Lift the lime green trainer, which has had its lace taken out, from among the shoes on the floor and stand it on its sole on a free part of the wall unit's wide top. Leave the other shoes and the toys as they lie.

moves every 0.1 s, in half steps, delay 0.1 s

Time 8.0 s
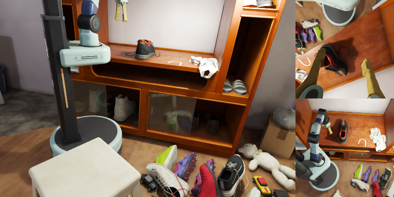C525 R461516558500600500449500586100e439467513

hold
R500506500
R500520500e500518500
R500536500e500536500
R500546500e500544500
R500550500e500542498
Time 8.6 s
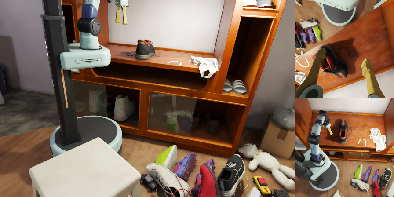C525 R461522558500600500449500586100e439470513

R500546500e500542498
R500538500e500542500
R500522498e500538502
hold
hold
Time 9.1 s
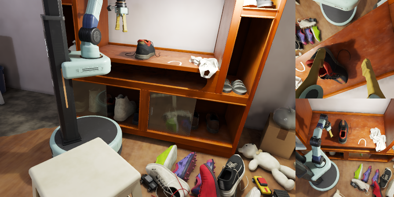C525 R461532558500600500449500586100e439481513

hold
hold
hold
R526498485507516496500
R555494469515534491494
R575490455520546486500
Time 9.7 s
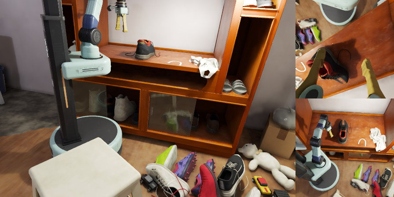C525 R463531557501600502453499588100e439481511

R584490449523552481491
R587492444524556479500
R586496440524558479488
R586500438524558479500
R583506435522558477500
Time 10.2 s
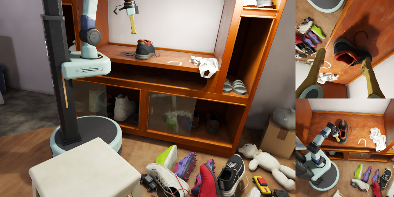C525 R484529543520596518496482598100e434478499

R583514433522560477500
R580524429522560479500
R577536426523560481492
R574546422521560482488
R568560421521560484500
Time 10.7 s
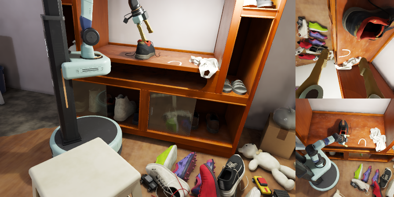C525 R506535525547586520540459582080e431478495

R561570419523560483496
R555578416524558485500
R548582413522556486496
R539586411524556485500
R531588410526556485496
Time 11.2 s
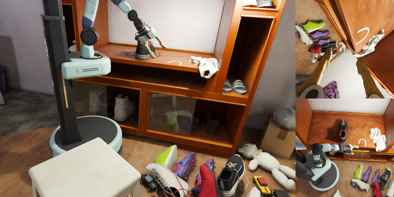C525 R521553505565575507567438541068e442479496

R525588407527554482500
R518588407527556480496
R509588411526554478500
R502584416524552477500
R496570429518544480500
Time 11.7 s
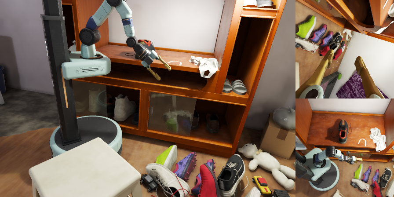C525 R528577482576564490563423490060e465491490

R493554444513534483500
R496530468508520488500
R498512488503508495497
hold
hold
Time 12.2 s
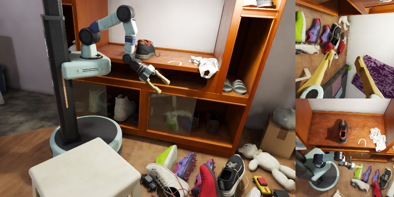C525 R527588470580556477548418467060e476505484

hold
hold
hold
R500502502
R500506500
R500512500e500512502
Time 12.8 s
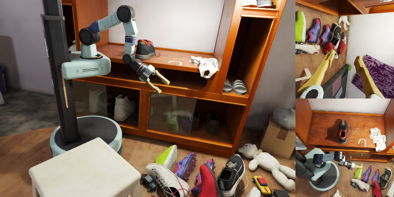C525 R527589470580556477548418468057e476505484

R500520500e498520502
R500526500e498526502
R500532500e498530500
R500538500e498538500
R500544500e500544502
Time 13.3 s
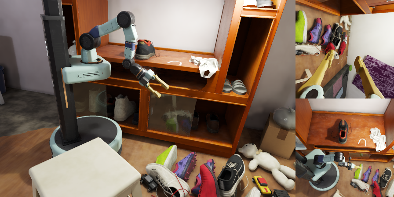C525 R527595470580556477548418468057e476511484

R500550500e504548501
R500554500e506554499
R500550500e504550499
R500544500e500544500
R500544500e500542502
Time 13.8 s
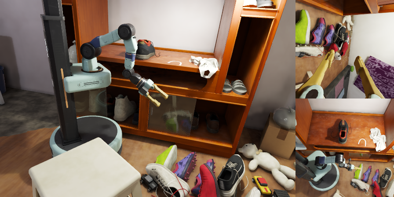C525 R527609470580556477548418468057e477524484

R500544500e500542502
R500544500e500542500
R500544500e500542500
R500542500e498540500
R500542500e498540502
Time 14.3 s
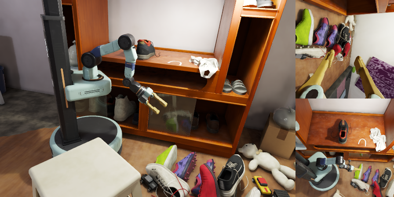C525 R527620470580556477548418468057e477536484

R500544500e500544502
R500542500e500542500
R500544500e500542500
R498544500e500542500
R500542500e498540500
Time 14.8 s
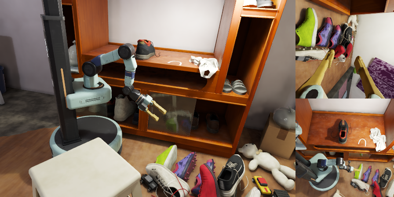C525 R527632470580556477548418468057e477547484

R500542500e500542500
R500542500e500542500
R500542500e500540500
R500544500e500544500
R500544500e500542500
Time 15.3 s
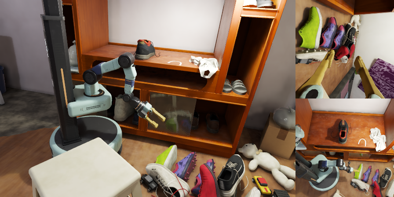C525 R527643470580556477548418468057e477558484

R500544500e500544500
R500542500e498540500
R500546500e500546500
R500546500e500546500
R500546500e500544500
